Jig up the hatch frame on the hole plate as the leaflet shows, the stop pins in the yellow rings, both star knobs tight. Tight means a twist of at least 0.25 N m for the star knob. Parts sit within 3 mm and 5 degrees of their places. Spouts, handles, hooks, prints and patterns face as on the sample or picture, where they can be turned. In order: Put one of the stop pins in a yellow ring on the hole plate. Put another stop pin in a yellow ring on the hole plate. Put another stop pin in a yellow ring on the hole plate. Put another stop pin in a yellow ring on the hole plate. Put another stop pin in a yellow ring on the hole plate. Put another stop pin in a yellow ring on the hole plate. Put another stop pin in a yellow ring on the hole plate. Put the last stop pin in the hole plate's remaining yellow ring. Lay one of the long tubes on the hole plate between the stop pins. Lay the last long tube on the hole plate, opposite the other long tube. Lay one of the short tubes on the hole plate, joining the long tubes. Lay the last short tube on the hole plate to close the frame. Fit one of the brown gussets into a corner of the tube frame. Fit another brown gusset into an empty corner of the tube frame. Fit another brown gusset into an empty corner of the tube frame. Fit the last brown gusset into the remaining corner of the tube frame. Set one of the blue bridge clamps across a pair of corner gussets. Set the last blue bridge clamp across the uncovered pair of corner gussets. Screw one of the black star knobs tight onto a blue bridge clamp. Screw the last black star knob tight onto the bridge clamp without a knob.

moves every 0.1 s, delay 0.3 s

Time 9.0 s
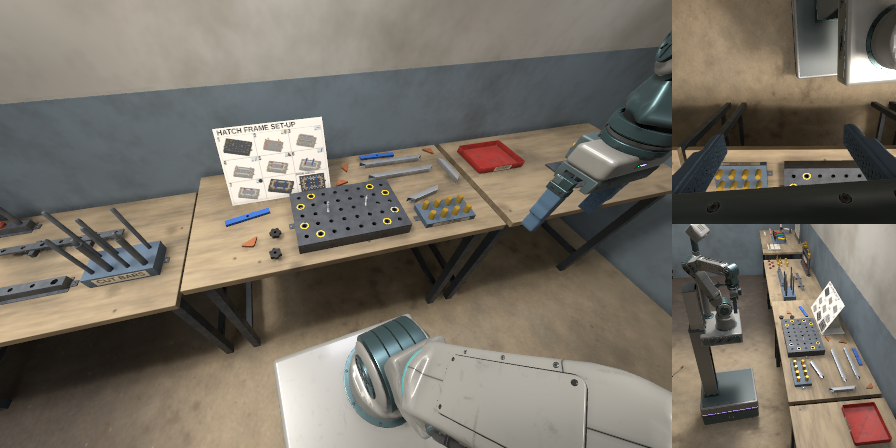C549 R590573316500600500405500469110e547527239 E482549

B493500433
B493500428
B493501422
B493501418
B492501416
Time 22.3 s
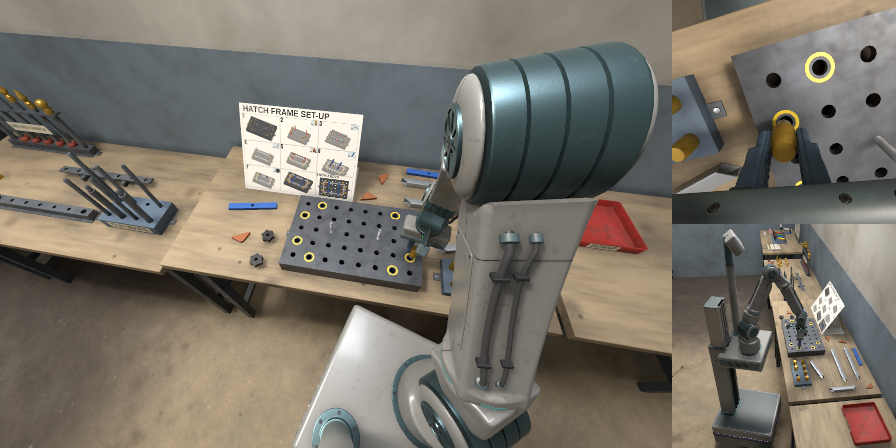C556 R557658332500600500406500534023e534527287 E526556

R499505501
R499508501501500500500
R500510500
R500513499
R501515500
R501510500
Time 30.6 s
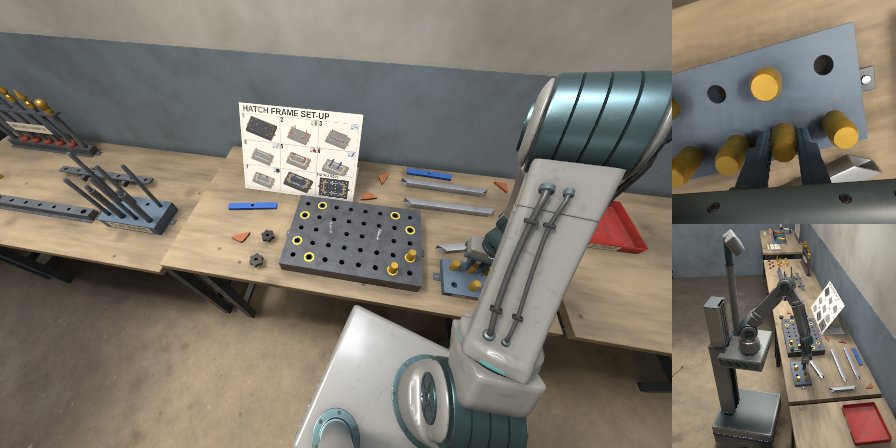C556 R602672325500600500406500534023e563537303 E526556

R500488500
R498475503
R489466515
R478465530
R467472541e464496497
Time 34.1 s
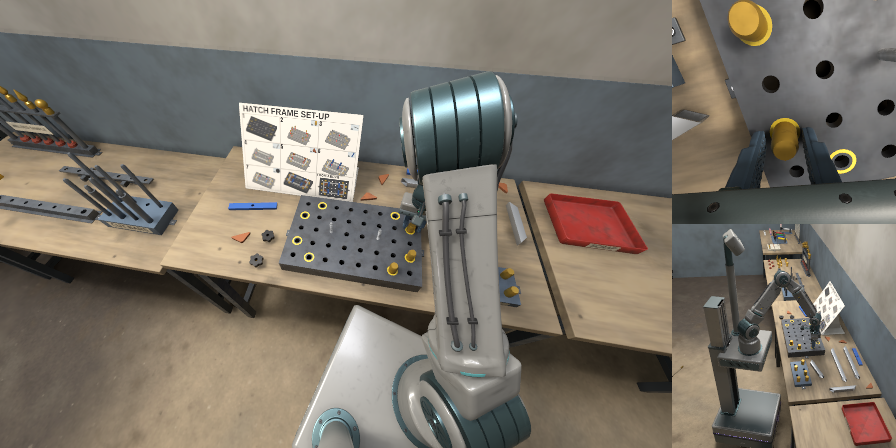C556 R561660357501600501406500534034e531538303 E526556

R555494465499500501500e527491491
R557502463e530495496
R557505463499500500503e532497499
R557509464e533501502
R555514465e536505506
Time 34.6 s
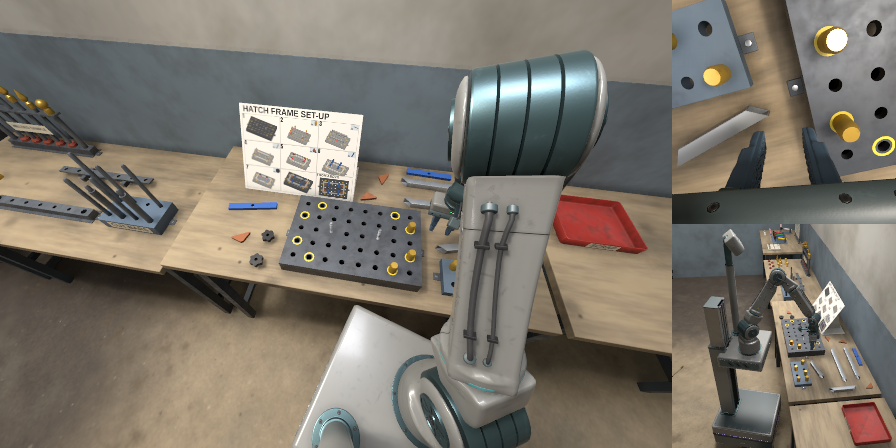C556 R585653342500600501406500534034e544531296 E526556

R550523468e538511511
R542529473e538515515
R525531484e529517516
R509528494
R500521500
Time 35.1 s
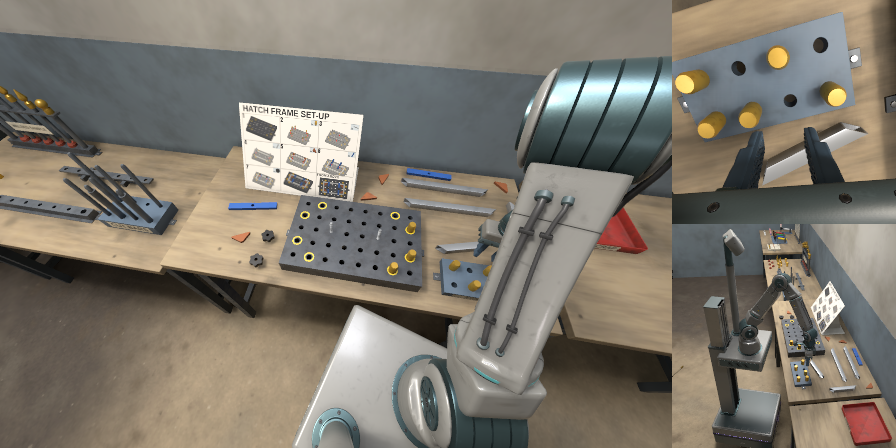C556 R610661326500600500406500534037e563535300 E526556

R499513501500500500463
hold
hold
R500501499
hold
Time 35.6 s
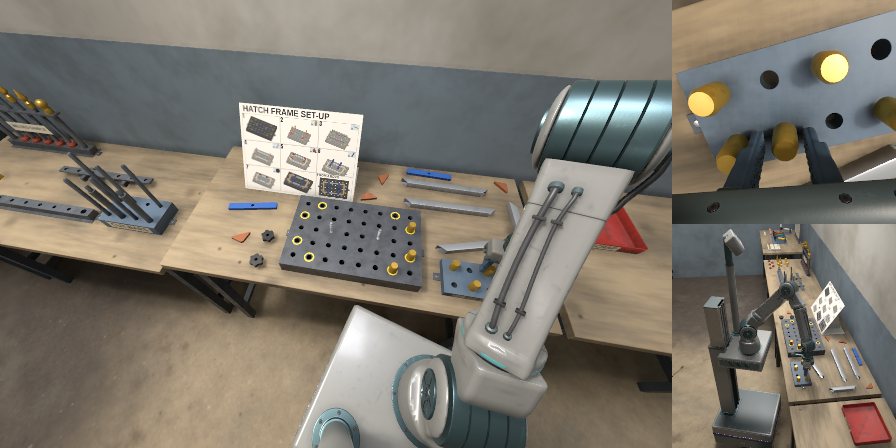C556 R615672323500600500406500534023e569540304 E526556

hold
R500488500
R498476503
R486470517
R471472533
R461477543
R456482544e463499503
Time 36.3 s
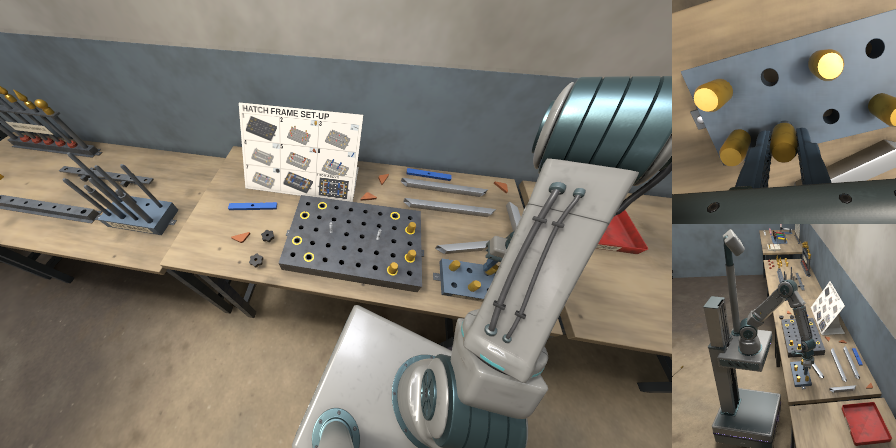C556 R614666324500600500406500534023e564536301 E526556

R454487543e465502505
R452489542e467503504
R451491539
R450492537
R448495536
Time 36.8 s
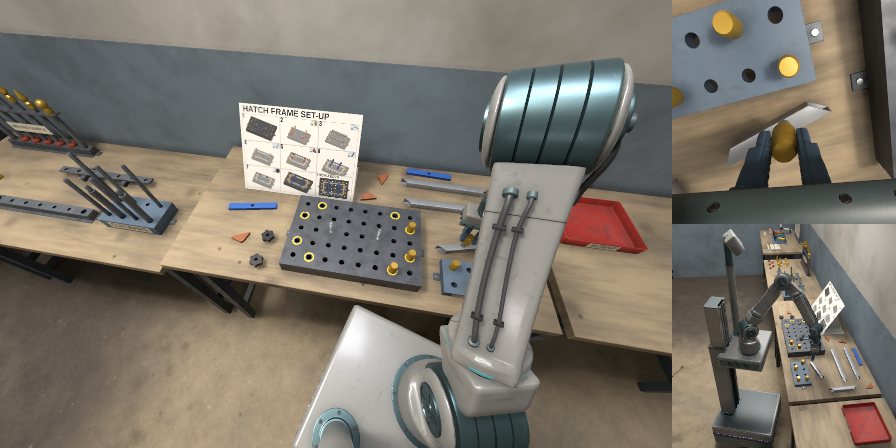C556 R590656348500600500406500534023e545536302 E526556

R446497534
R446501531e470512506
R449506526
R461511519
R477514511
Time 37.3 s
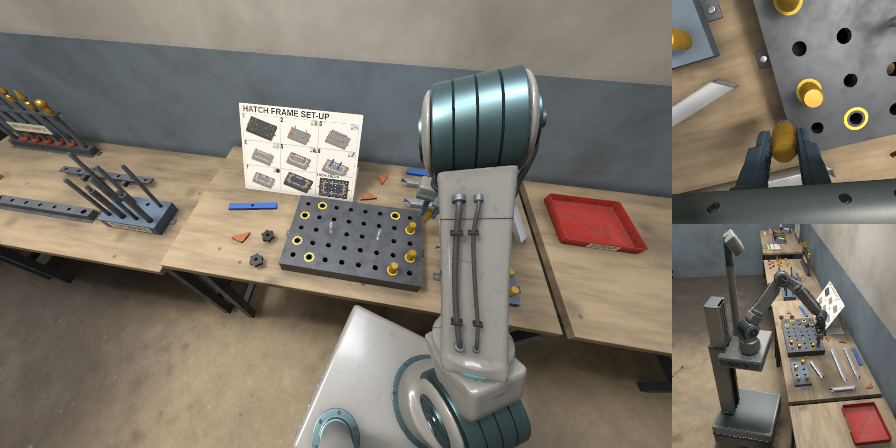C556 R565653365500600500406500534023e530540305 E526556

R491510504
hold
hold
hold
R500502500501500499500
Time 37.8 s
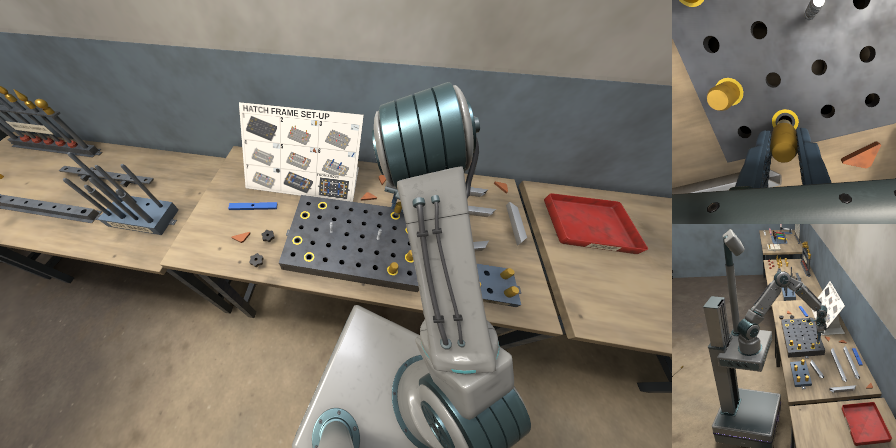C556 R550658372500600500406500534023e524544308 E526556

R500505500
R500509499
R500511499
R500513500
R501514500
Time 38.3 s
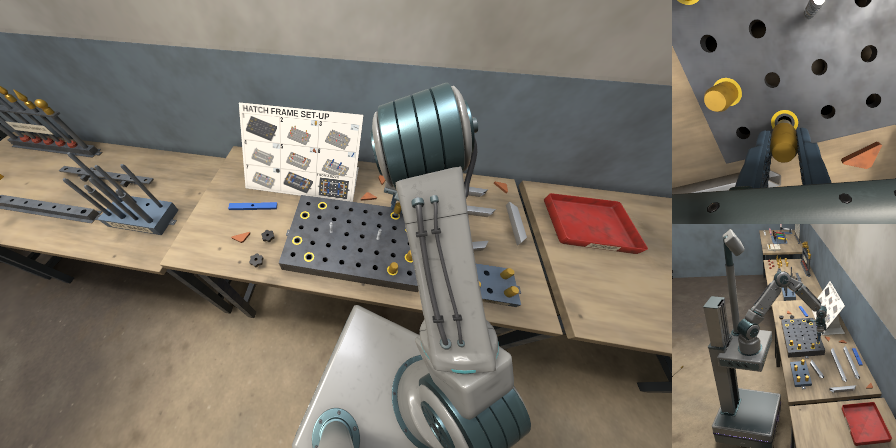C556 R550660372501600501406500534023e524545308 E526556

R501510500
hold
hold
R500501500500500500511
hold
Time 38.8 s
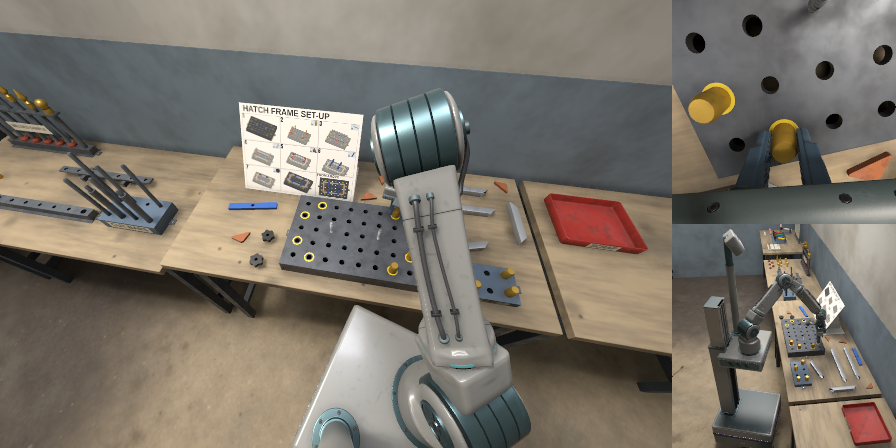C556 R550666372500600501406500534023e524547311 E526556

hold
hold
R500492500
R500479500
R507469492500498500500
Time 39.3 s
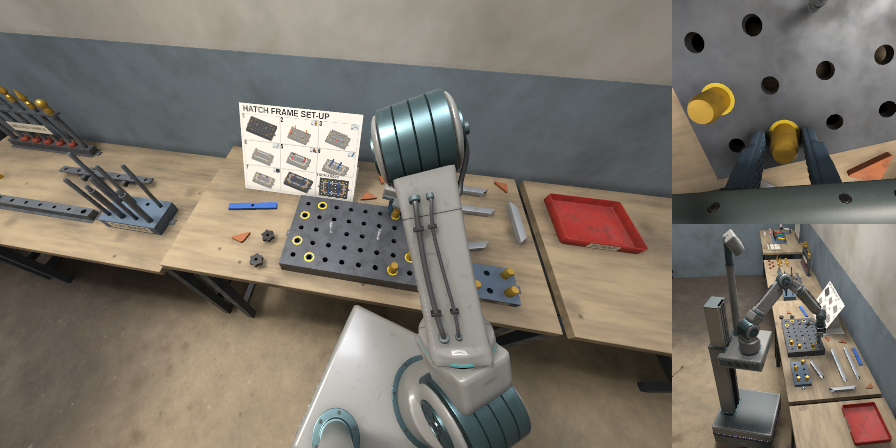C556 R550666372500600501406500534034e524548311 E526556

R520467477500494500500
R532472464500491500500e517472472
R539482456499490500500
R542492452499490500500
R544499451499491500500
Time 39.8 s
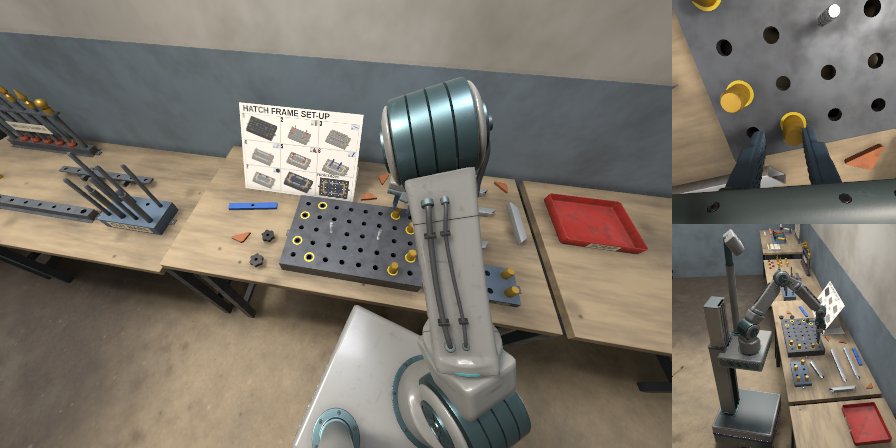C556 R555654366500600501404500529034e529537301 E526556

R544506451499491500503
R542513452499490500500
R538523457500490500500
R532534464500491500500
R522539475499494500500e525514522
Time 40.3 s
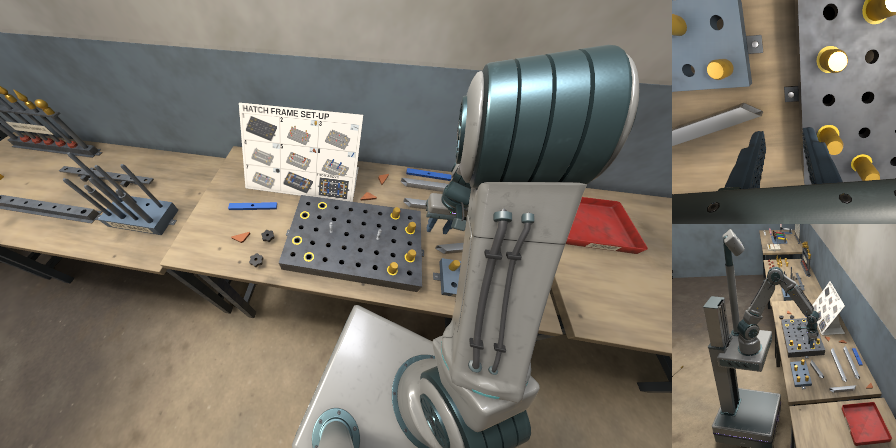C556 R578652341500600500401500512037e544528292 E526556

R511535488499497500500e518516523
R503526496e512513518
R500517499
R500509500500500499463
hold
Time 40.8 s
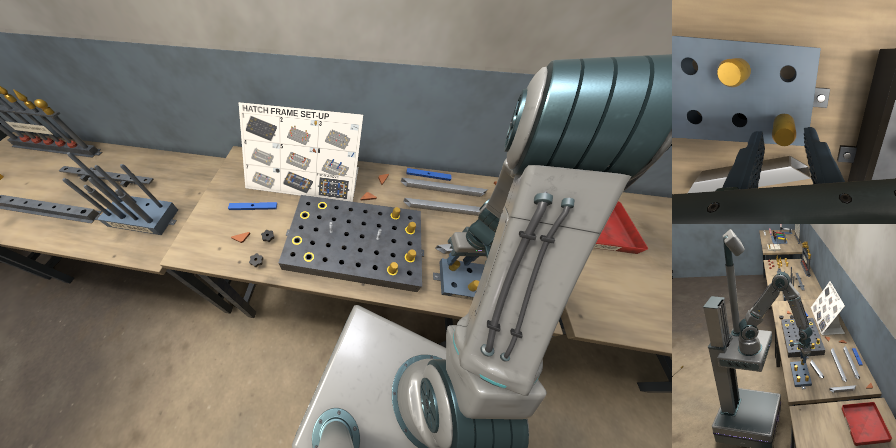C556 R590670327500600500400500500037e556534300 E526556

hold
hold
hold
hold
hold
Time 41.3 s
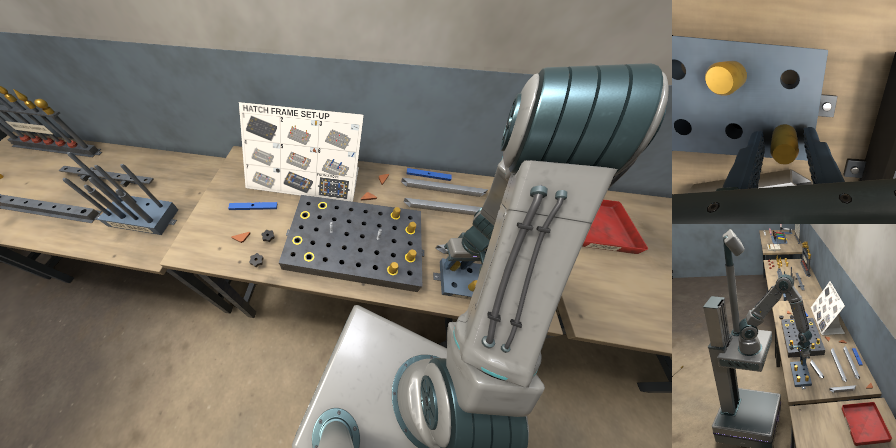C556 R590672327500600500400500500037e557535302 E526556

hold
hold
hold
R500487500
R497472501
R484458502
